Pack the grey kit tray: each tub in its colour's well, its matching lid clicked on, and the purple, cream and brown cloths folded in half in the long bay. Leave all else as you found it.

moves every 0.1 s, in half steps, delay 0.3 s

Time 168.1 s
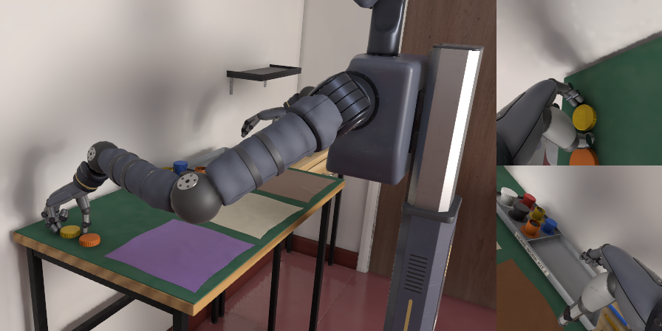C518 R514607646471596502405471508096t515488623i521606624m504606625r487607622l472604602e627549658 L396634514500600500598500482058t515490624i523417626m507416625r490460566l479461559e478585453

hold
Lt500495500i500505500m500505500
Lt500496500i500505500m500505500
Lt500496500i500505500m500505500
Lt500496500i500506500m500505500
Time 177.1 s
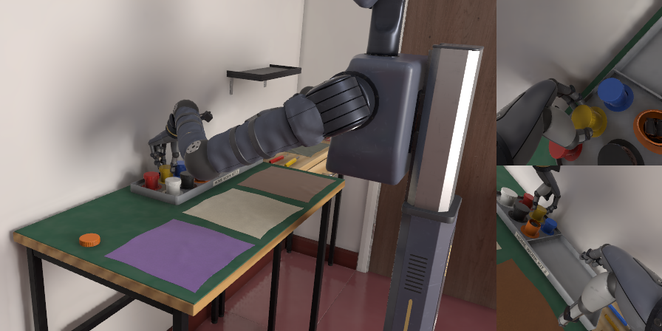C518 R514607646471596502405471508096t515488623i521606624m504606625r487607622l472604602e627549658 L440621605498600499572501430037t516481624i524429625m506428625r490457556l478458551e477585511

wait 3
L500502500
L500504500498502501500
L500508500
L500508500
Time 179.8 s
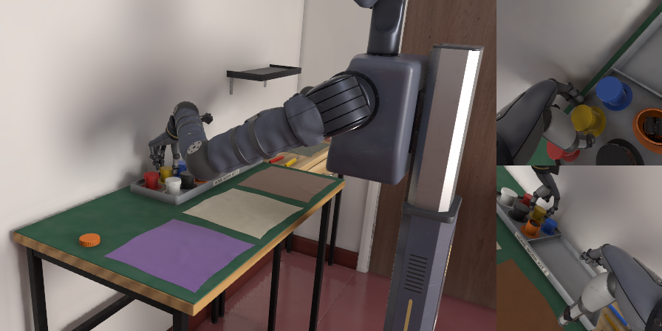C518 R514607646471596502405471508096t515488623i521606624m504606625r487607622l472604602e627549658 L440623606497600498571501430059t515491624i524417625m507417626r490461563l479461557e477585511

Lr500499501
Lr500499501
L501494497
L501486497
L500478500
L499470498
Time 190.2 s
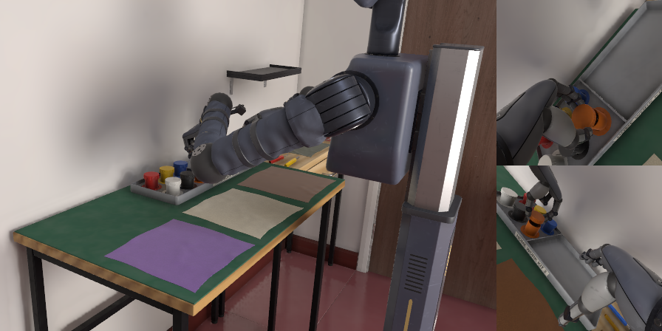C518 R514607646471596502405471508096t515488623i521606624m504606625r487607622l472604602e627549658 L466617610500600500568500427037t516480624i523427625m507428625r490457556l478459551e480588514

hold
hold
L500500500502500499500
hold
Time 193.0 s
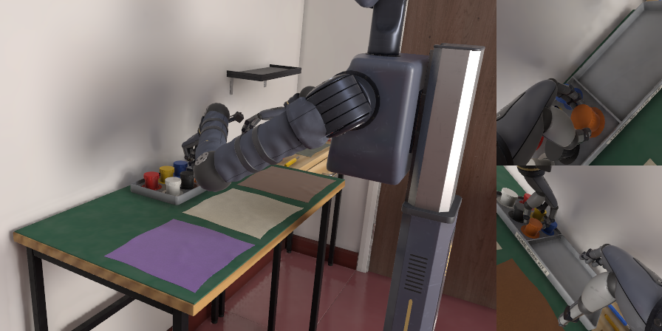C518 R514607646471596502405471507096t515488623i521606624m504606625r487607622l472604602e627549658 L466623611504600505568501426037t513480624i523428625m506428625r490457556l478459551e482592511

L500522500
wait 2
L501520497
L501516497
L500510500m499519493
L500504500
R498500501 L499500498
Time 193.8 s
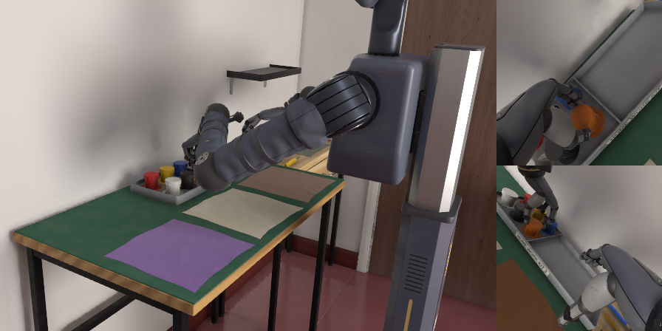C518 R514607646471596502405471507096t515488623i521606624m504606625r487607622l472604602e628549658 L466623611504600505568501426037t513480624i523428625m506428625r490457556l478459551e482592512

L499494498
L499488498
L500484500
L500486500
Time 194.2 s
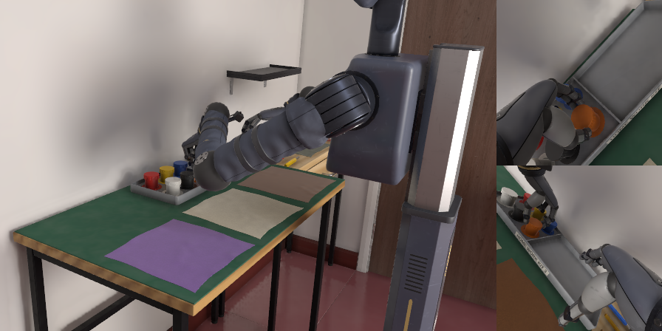C518 R514607646471596502405471508096t515488623i521606624m504606625r487607622l472604602e628549658 L466623611504600504568500426037t514480624i523428625m506428625r490457556l478459551e482591512

L502490499
Lt503461486i499521494
hold
hold
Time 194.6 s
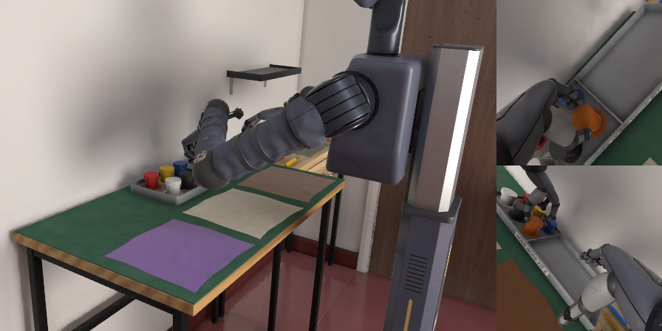C518 R514607646471596502405471508096t515488623i521606624m504606625r487607622l472604602e628549658 L466620611504600504568500427037t514480624i523428625m506428625r490457556l478459551e481590512

hold
hold
hold
L500500500501500502500
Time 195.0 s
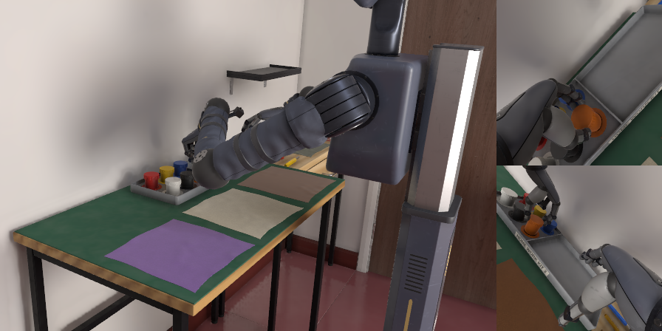C518 R514607646471596502405471508096t515488623i521606624m504606625r487607622l472604602e628549658 L466619611504600504568500427037t513480624i525428625m506428625r490457556l478459551e481590512

L500502500502500504500
L500504500
L500506500501500502500
L500510500
L500510500
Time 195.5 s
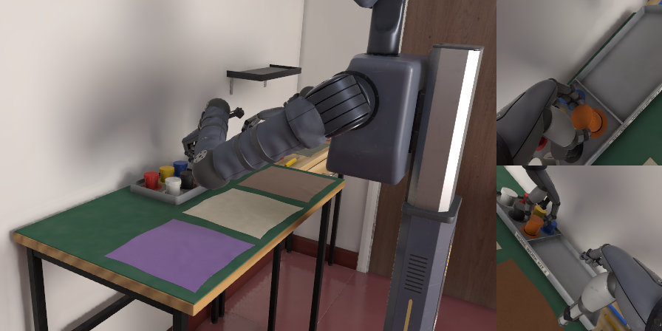C518 R514607646471596502405471507096t515488623i521606624m504606625r487607622l472604602e628549658 L466620611503600504568501427037t513480624i525428625m506428625r490457556l478459551e481591512

L500510500t506461486
L500508500
L500506500
hold
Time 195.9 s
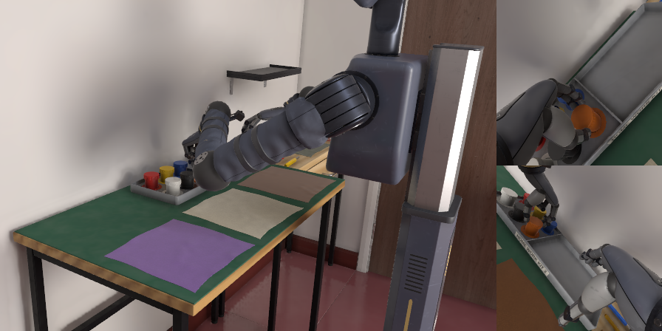C518 R514607646471596502405471507096t515488623i521606624m504606625r487607622l472604602e628549658 L466622611502600505568502427037t513480624i525428625m506428625r490457556l478459551e482592511

hold
Lt502479495i498511498m500510497
Lt500501500i500501500m500501500
Lt500501500i500499500m500499500
Lt500502500i500497500m500498500
Lt500502500i500496500m500496500
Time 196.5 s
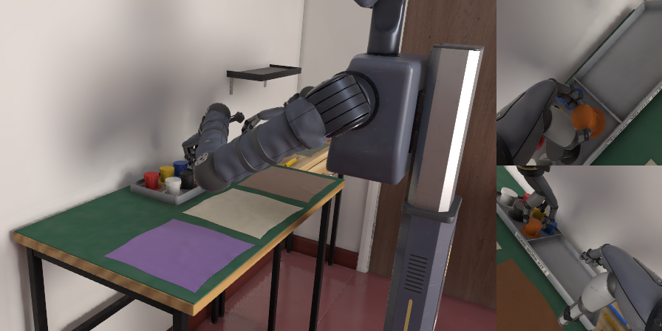C518 R514607646471596502405471507096t515488623i521606624m504606625r487607622l472604602e628549658 L466623611502600505568502427037t513480624i524428625m506428625r490457556l478459551e482592511

Lt501507500i500493500m500492500r500501502l500501502
Lt501508500i500492500m500491500r500500504l500501504
Lt501505500m500494500r500501503l500501503
Lm500498500r500503504l501501505
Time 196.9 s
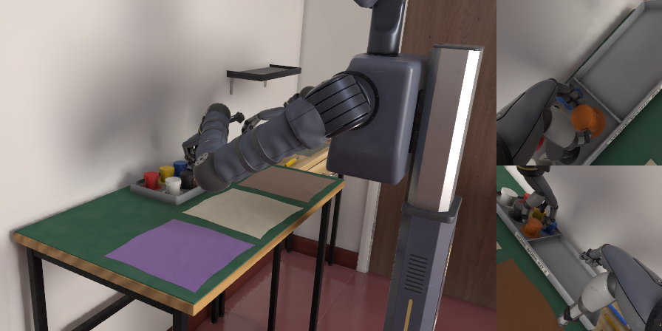C518 R514607646471596502405471508096t515488623i521606624m504606625r487607622l472604602e628549658 L466623611502600505568502427044t513484624i524424625m506425625r490457556l478459551e482592511

Lt501500500i499499500r500502504
Lt501499500r500502504l501501504
Lr500500502l500500502
Lr500500502l500500501
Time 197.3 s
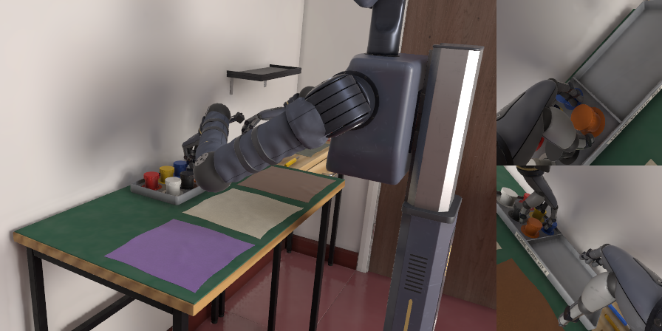C518 R514607646471596502405471508096t515488623i521606624m504606625r487607622l472604602e628549658 L466623611502600505568502427059t514491624i524417625m506417625r490459560l478460556e482592511

hold
Lr500500502
L500496500
L500486500
L501474497
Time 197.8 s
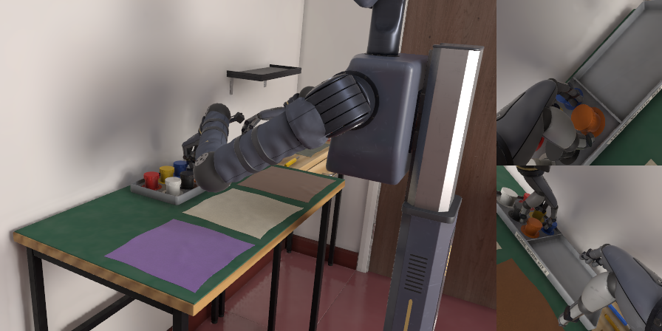C518 R514607646471596502405471508096t515488623i521606624m504606625r487607622l472604602e628549658 L466623611502600505568502427058t515490624i523417625m506417625r490460565l479461559e482592511

L500464496
L502464480500498500500e485486489
L506474458499494498500
L508484440500492496500
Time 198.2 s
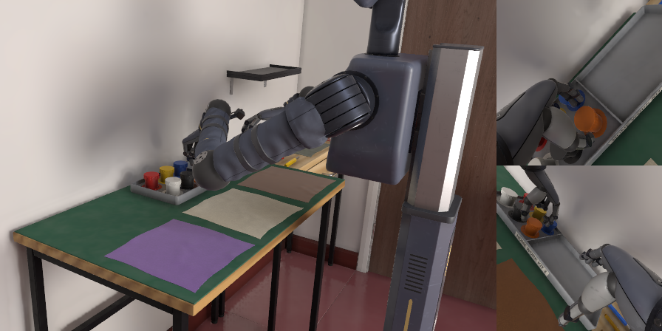C518 R514607646471596502405471508096t515488623i521606624m504606625r487607622l472604602e628549658 L466619611502600505568502427058t515490624i523417625m506417625r490460566l479461559e481591512

L509490433500492496500
L509494438501492497500
L507494449501494497500
R500500500 L505496461498494496500
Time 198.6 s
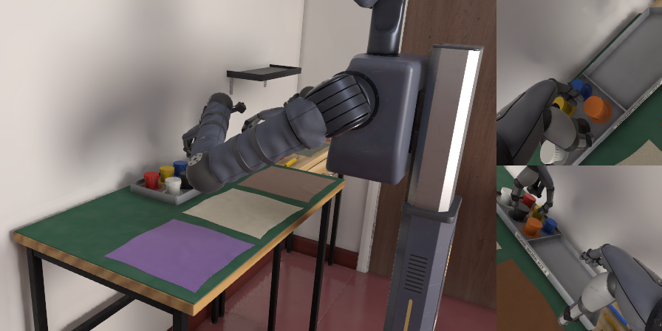C518 R514607646471596502405471507096t515488623i521606624m504606625r487607622l472604602e628549658 L467613599504600505572501430058t515490624i523417625m506417625r490460566l479461559e478591503

L503496471
L503498481
L501500493
hold
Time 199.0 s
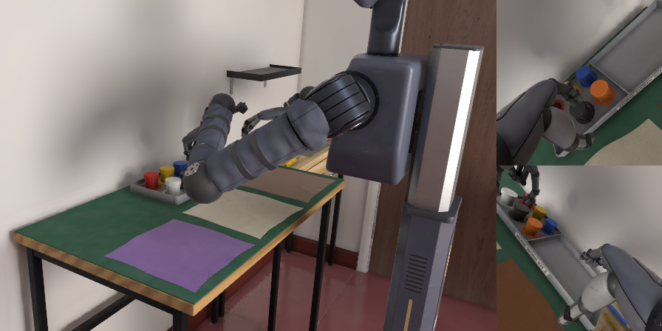C518 R514607646471596502405471508096t515488623i521606624m504606625r487607622l472604602e628549658 L469612591505600506574500433058t515490624i523417625m506417625r490460566l479461559e478593496

L500500500500498500500
hold
hold
Le508510503
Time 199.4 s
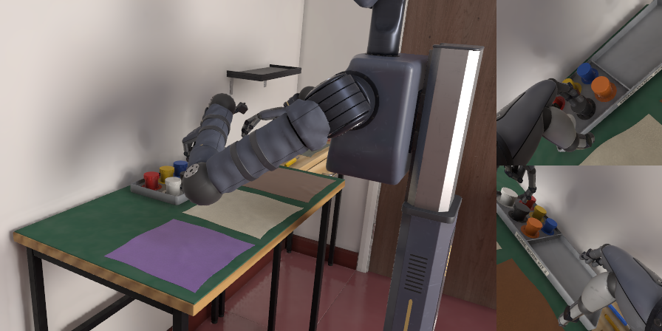C518 R514607646471596502405471508096t515488623i521606624m504606625r487607622l472604602e628549658 L469612589505600506575500433058t515490624i523417625m506417625r490460566l479461559e478593495

Le529532512
L501500502e546550522
Le555552527
Le558548530
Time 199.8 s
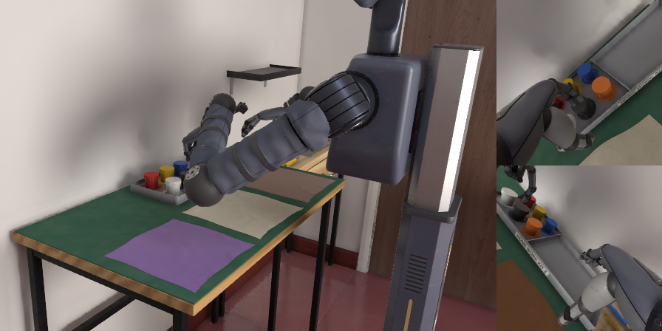C518 R514607646471596502405471507096t515488623i521606624m504606625r487607622l472604602e628549658 L469612589505600506575500434058t515490624i523417625m506417625r490460566l479461559e478594495

Le559544532
Le544530523
hold
hold
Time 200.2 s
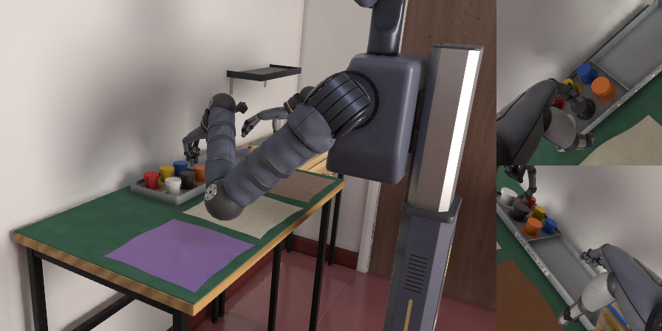C518 R514607646471596502405471507096t515488623i521606624m504606625r487607622l472604602e627549658 L469612589506600506575500434058t515490624i523417625m506417625r490460566l479461559e490605501

L499500498
hold
hold
L500500500t500502500i500498500m500503499
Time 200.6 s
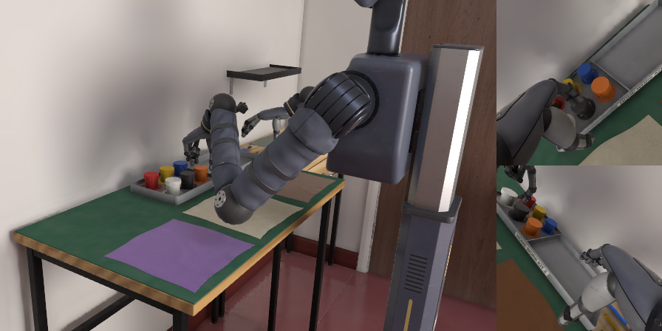C518 R514607646471596502405471507096t515488623i521606624m504606625r487607622l472604602e627549658 L469612589505600506575500434058t515490624i523417625m506417625r490460566l479461559e495608504

Lt500508501i498491501m499517492
Lt500515500i494484500m499533475
Lt500518499i494484499m500533459
Lt500514498i496488498m499519462
Li496494498m501506481
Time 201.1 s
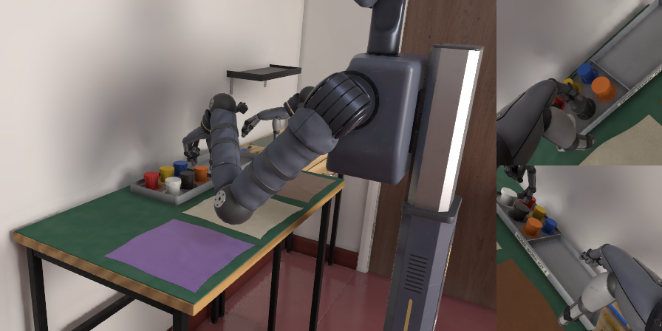C518 R514607646471596502405471508096t515488623i521606624m504606625r487607622l472604602e627549658 L469612589505600506575500434061t515495625i522410626m506430620r490460566l479461559e495608504

Lm501502493
Lm500500496
Lm500500496
Ri499500500m500496500
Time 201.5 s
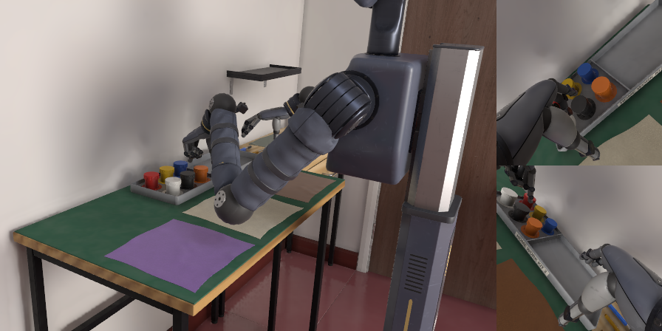C518 R514607646471596502405471507096t515488623i521606624m504606625r487607622l472604602e627549658 L469612589505600506575500434071t515512623i516395624m506456579r490460566l479461559e495608504

Ri497500500m500476497r500484501l500495502
Ri496500500m501450480r500456492l502471507
Ri496500500m502447456r502439465l506443491
Ri497500500m502468458r503455448l507443463
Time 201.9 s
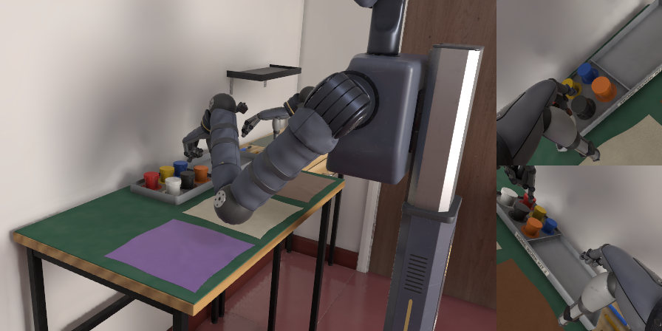C518 R514607646471596502405471508096t515488623i520606624m504603625r487606622l472604602e627549658 L469612589505600506575500434072t515512623i516395624m506456575r490460566l479461559e495608504

Rm501490476l504470455
Rm500498493l500494469
Rm500499495l500502489
Rt500502501i500498501r500501496l501501496 Lt500498501i499502501
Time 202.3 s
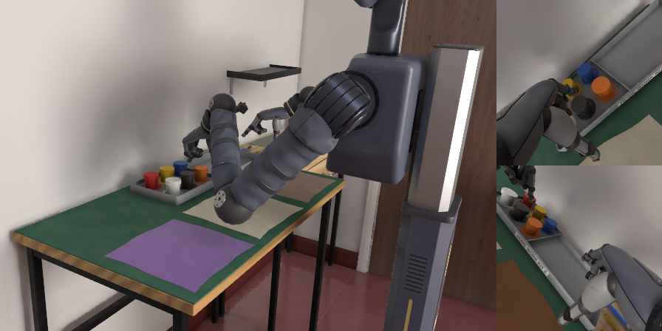C518 R514607646471596502405471508072t515488623i516605624m506545581r490540578l479539580e627549658 L469612589505600506575500434072t515512623i516395624m506457574r490460566l479461559e495608504

R497500493t500510501i500489501l501500498 L500500494t500490501i499510501
R493500483t500512501i500488501 L498500486t500488501i499511501e490500482
R490502472497502499500t500513501i500488500 L495502474502500499500t500487501i500514501e479496465
R488504462497504497500i500490500 L494502466502498499500i500512500e474492454
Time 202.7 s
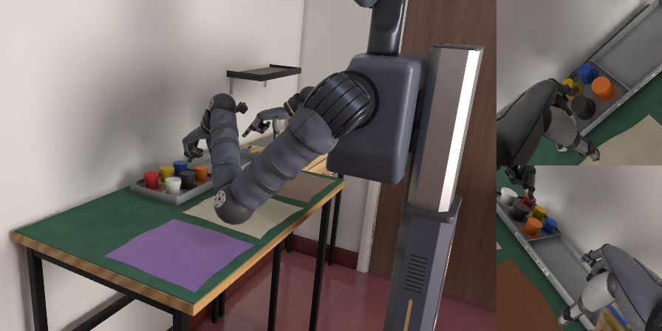C518 R513607646471596502405471508066t515490624i515599626m506544575r490540567l479539560e627549658 L469612589505600506575500434067t515510624i515399625m506457574r490460566l479461559e495608503

R484504451497506497500i500495500 L493502457i500505500e475490445
R482504441497506497500t500503498i500496500 L492502449501498497500t500497498i500504500e482494442
R478508431497506497500t500498500i500499500 L490504439501496497500t500502499
R474508422494508496500t500503500i500493500m500500499r500500499l500500499e431524512 L488506429501496497500t500498500i501508500m500500499r500499499l500500499
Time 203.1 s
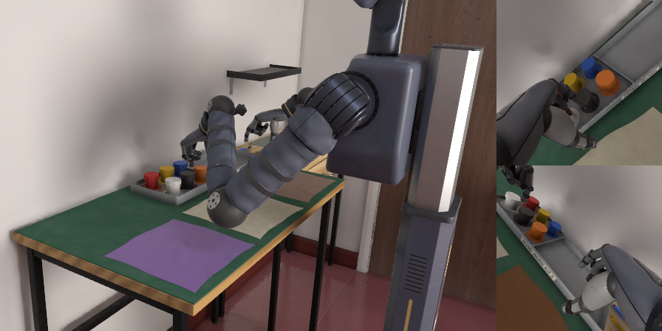C518 R511608638472596501405472511045t515504625i515585626m506544574r490540566l479539559e622552660 L468613582505600507576500435045t515496625i515415625m506457574r490460566l479461559e490607494

R474508418494508496500t500504500i500499500m501500500l500500501 L488506425502496499500t500495500i500501500m501500500r500499500l501500500
R473508416496508495500t500502500m500500501l500500501 L488506425504496498500t500495500m501500500
R473508416495508493500t500503500m500500501 L489504427503496497500t500496500m500500501l500500501
R474508418494508496500t500501500i500498500m499500500 L487504427501496497500m499500500
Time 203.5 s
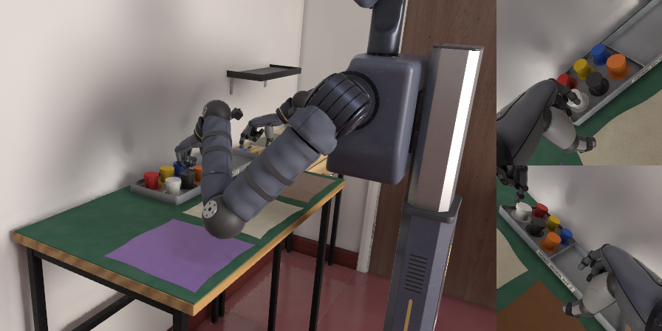C518 R506609623474597499405475516042t515505625i515581626m506544574r490540566l479539559e613556662 L466614569506599508577500437042t515495624i515420626m506456574r490460566l478461559e490608483

R474510418494508496500t500506500i500492500m500500498r500500499l500500498 L487506427501496497500
R473508416496508495500t500499500i499500500m500500499r500500501l500500499 L488506425502496499500
R473508416496508495500t500501500i500504500r500500501 L488506425502496499500
R473508416493508494500i500505500m500500501l500500501 L488506425501496497500
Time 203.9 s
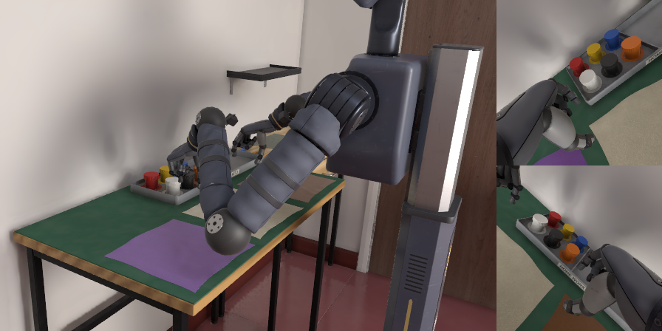C518 R501611605478597496405479523039t515509625i515581626m506544575r490540566l479539560e594564661 L463615553507599510579500439038t515490624i515417626m506457574r490459566l479461560e493608467

R474508418493508494500 L489504427501496497500
R474508418496508495500 L489504427502496499500
R474510418496510495500 L489506427502496499500
R474508418494510496500 L489506427501496497500
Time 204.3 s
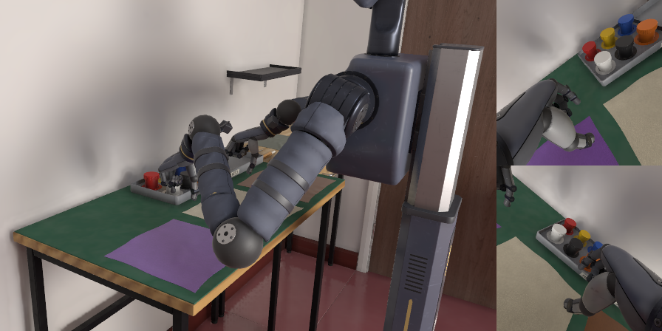C518 R495613587481598493406484530038t515510625i515583626m506544574r490540566l478539559e572573654 L460616537508599512581500442038t515490624i515417626m506457574r490459566l478461560e498605450

R474508418494508496500e423508435 L488504425501496497500
R474510418496508495500e417480437 L488504425502496499500
R474508418496508495500e418466434 L489506427502496499500
R473508416494508496500e426464431 L489506427501496497500
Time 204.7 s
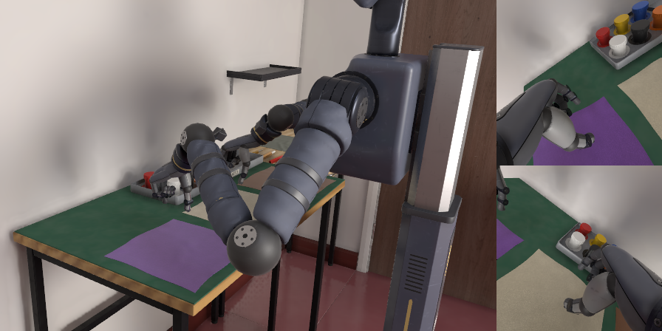C518 R489615569484598490408489537038t515510625i515583626m506544574r490540566l478539560e553579640 L458617521509599513583500444038t515490624i515417626m506457574r490459566l478461560e505599434

R474508418494508496500e439480426 L489506427501494497500
R475508419494508496500e456512421 L489506427502494499500
R475508419494508496500e468526418 L489508427502496499500
R475510419494508496500e472520417 L491512428
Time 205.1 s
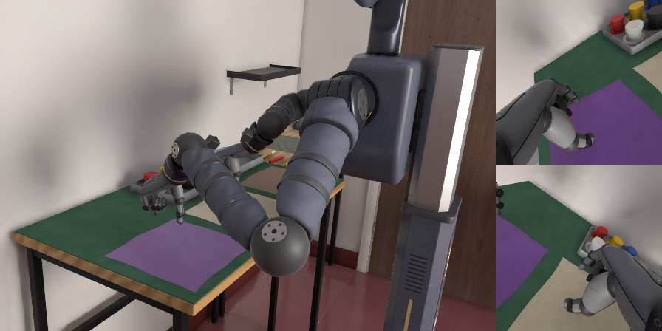C518 R483617550487598487410493543038t515510625i515583626m506544574r490540566l478539560e536574626 L455618505509598515585500447038t515490624i515417626m506457574r490459566l478461560e515591421

R480518426495506498500e480516426 L494520435499498498500
R489526437497504497500e488516440 L497526447
R497530451497502499500e495518452 L499528461500498500500
R501530465 L504528472
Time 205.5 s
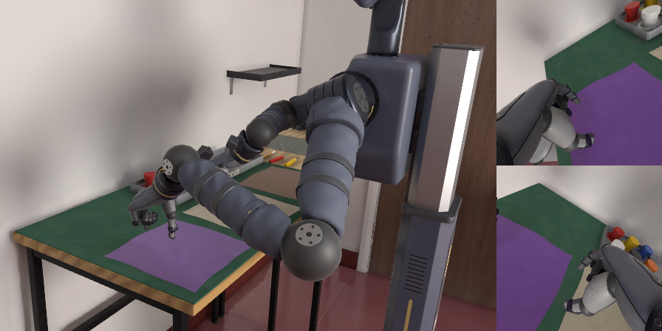C518 R478619532489598484413498549038t515510625i515583626m506544574r490540566l478539560e528577608 L453620489510598517586500449038t515490624i515417626m506457574r490459566l478461560e526589415

R503526477 L505524481
R503520486 L503518486500500500500
R503512492 L501510493
R501504497
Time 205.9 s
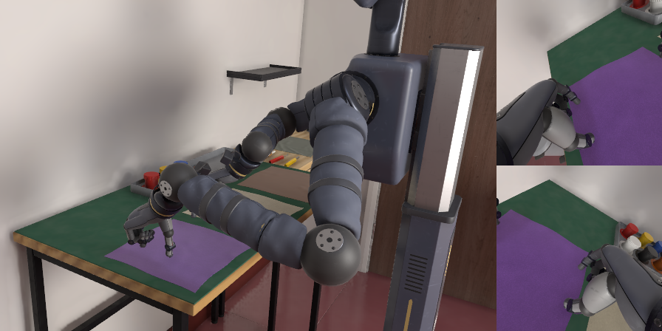C518 R477626522490598483413500550038t515510625i515583626m506544574r490540566l478539560e526580597 L453626481510598517586500450038t515490624i515417626m506457574r490459566l478461560e534590415

hold
hold
hold
hold
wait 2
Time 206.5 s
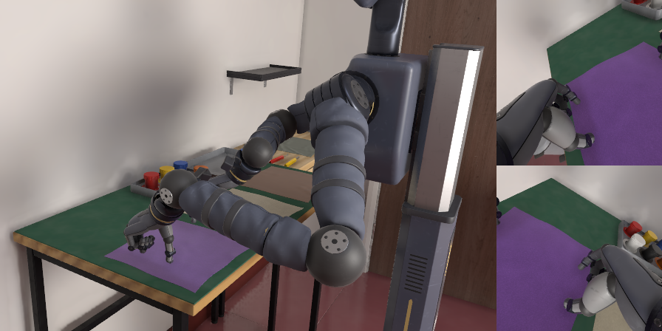C518 R478628521490598483413500550038t515510625i515583626m506544574r490540566l478539560e526581595 L454628479510598517586500450038t515490624i515417626m506457574r490459566l478461560e536591415

R500502500 L499502503
R500506500 L499504503
R500510500 L500508500
R500512500 L502512499
R500514500 L502514499
R503516501 L500516500
R503514501 L501516502
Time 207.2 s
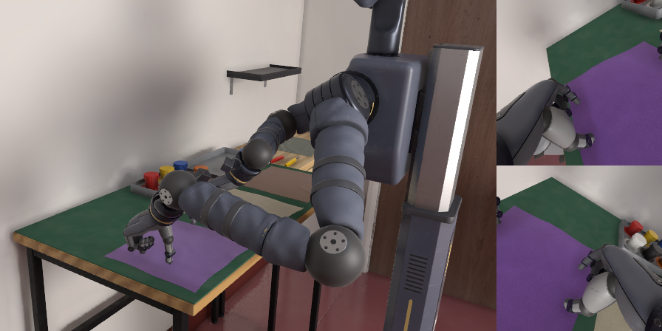C518 R478629521490598483413500550038t515510625i515583626m506544574r490540566l478539560e527582595 L453629480510598517586500450038t515490624i515417626m506457574r490459566l478461560e535591415

R500512500 L501514502
R500510500 L500508500
R500508500 L500506500
hold
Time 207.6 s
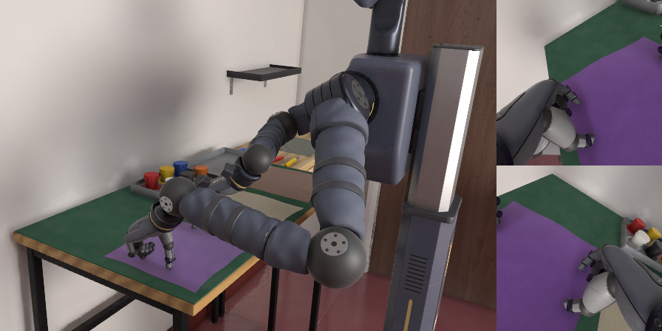C518 R478633521490598483413500550038t515510625i515583626m506544574r490540566l478539560e527583595 L454633480510598517586500450038t515490624i515417626m506457574r490459566l478461560e536592416

hold
Rt500508500i500492500 Lt500492500i500508500
Rt500512500i500489500 L502504499t500489500i500512500
R500504500i500488500 Lt500489500i500512500
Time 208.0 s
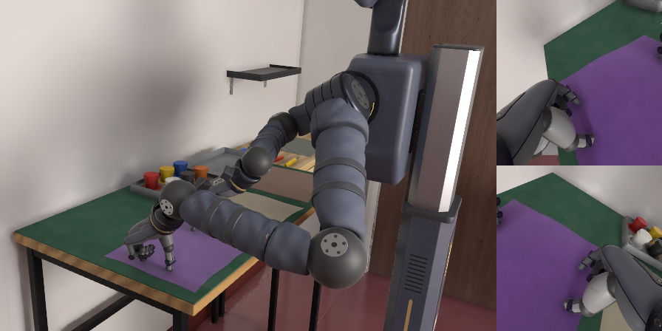C518 R478634521490598483413500550038t515510625i515583626m506544574r490540566l478539560e527583594 L454634480510598517586500450038t515490624i515417626m506457574r490459566l478461560e536592416

Rt500511499i500494499 Lt500489500i500506500
Rt500501499 Lt500490500i500505500
R497504503t500506499i500494499m500500499r500500498l501500499 L496506502t500497499i500505499l500500499
Rt500509498i501489498m500500497r500500497l501500497 Lt500491498i501511498m500500498r500500498l501500498
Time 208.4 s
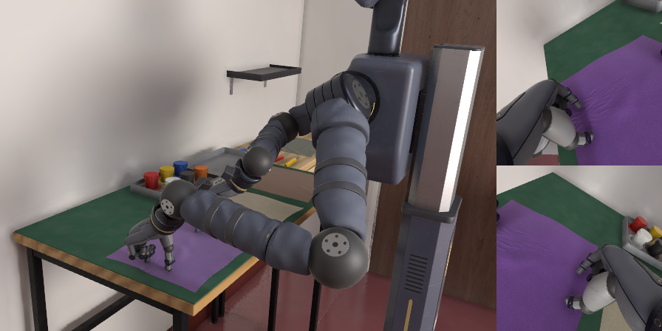C518 R478634521490598482413500550026t515516625i515572626m506544574r490540566l478539560e527583594 L454633480510598517586500450027t515485625i515428626m506457574r490459566l478461560e536592416

R499504503500502500500t500510498m500500497r500500497 Lt500487498i501513497m501500497r500500497l501500497
Rt500509499i501493499m500500497r500500497l501500497 Lm500500497r500500497
R498502501t500506499m500500497r500500497l501500497 Lt500489499m500500497r500500497l501500497
Rt500505500i500497500m500500497r500500497 Lt500491499i500503500m500500497r500500497
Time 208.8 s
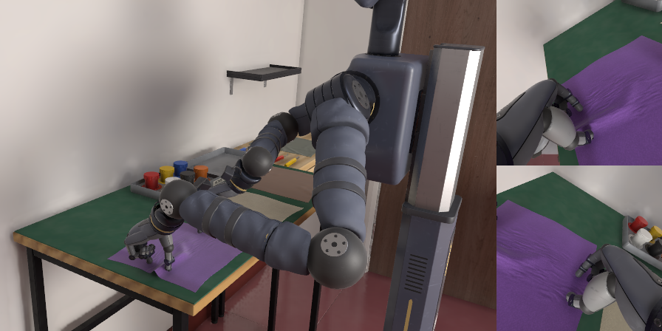C518 R478634521490598482413500550015t516523624i516563624m506544572r490540564l479539558e527584594 L454634480510598517586500450022t515484624i516436625m506457573r490459565l479461559e536592416

Rm500500497r500500497l500500498 Lt499498500i499489502m500500502r500500502l500500502
Rt499502500i499499500m500500497r500500497l500501498 L500504500m500499504r500500502l500501503
Ri499501501m500500497r499501498 Lt499500501l500500502
Rt499500500m500501499r499502500l500501500 Lm500500502r500500502l500500502
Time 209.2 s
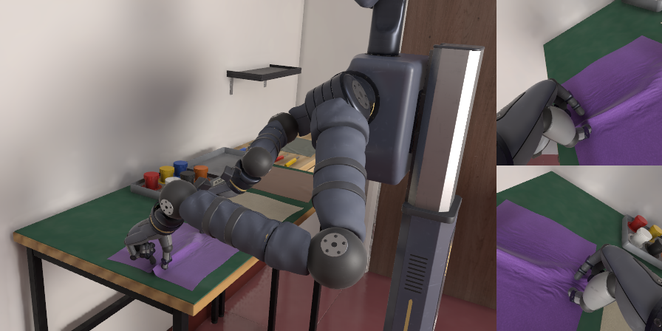C518 R478634521490598482414500550007t516528623i517558623m506544568r491540560l479539554e527584594 L454634480510598517586500450010t516475624i516441624m506457569r490460562l479461556e536592416

R500500500t500501500m500500501 L498500501
Rm500500502r500501502l500500502 L500502500m500500501
Ri500499500m500500502 Lt499500500
Rt499502500r500500501
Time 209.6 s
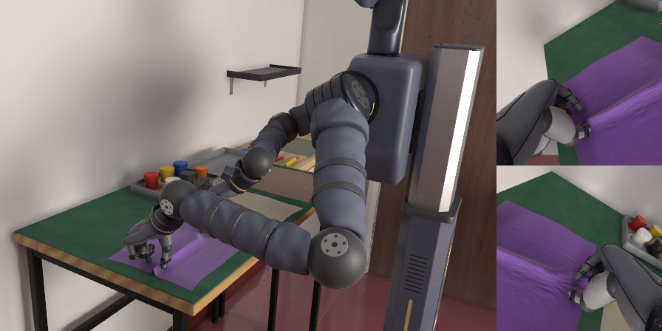C518 R478634521490598482414500550008t516528623i516558624m506544566r490541559l479540553e527584594 L454633480510598517586500450015t516475625i515432625m506456573r490460565l479461559e536592416

Rm500500501
R498500501t500499500i500502500m500500501r500499501l500500501 Lt499499500
R498498501t499491501i499512502m500500502r500500502l500500502
R498494501t500483501i499522501m500501504r500498503l501499504 Lt498499500
R500488500499500498500t499483500i499522500r500498503
R499486498t500489500m500500502r500499503
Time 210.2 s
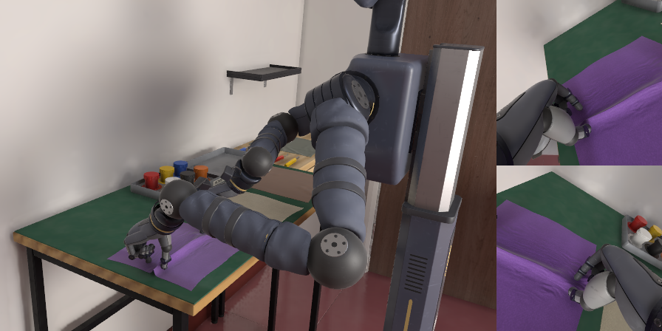C518 R478634521490598483414500550007t516529624i516558624m507544568r490541561l478540555e527584594 L454633480510598517586500450016t515475625i515432625m506456574r490460566l479461560e536592416

R497488499i500506500m500499503l500500501
R496488502r500501501 Lt499500499
R494488502
R494490502
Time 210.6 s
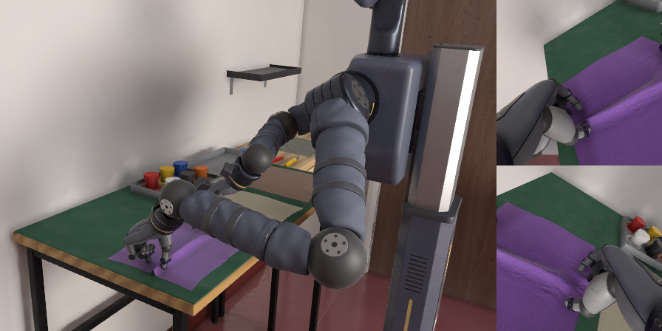C518 R478631521491598482414501550038t515511624i515583625m507544572r490539565l479539559e527582594 L454633480510598517586500450015t515474625i515432625m506456574r490460566l479461560e536592416

R494494502
hold
R499498503 Lt498500500
hold
